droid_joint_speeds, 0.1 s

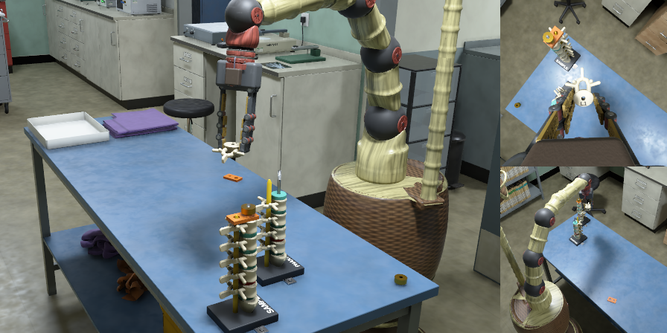R joints -31 16 17 65 5 71 -26, 611 380 328, 12 17 -98, 83 -56 0, 40. Torso joints 109. Base. Camera 922 1626 749, -25 -90 -35, -96 26 2

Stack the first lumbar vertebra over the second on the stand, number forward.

[-0.33, -0.38, 0.13, 0.42, -0.34, -0.21, 1.76, 0.78, 0.000, 0.000, 0.000, 0.00]
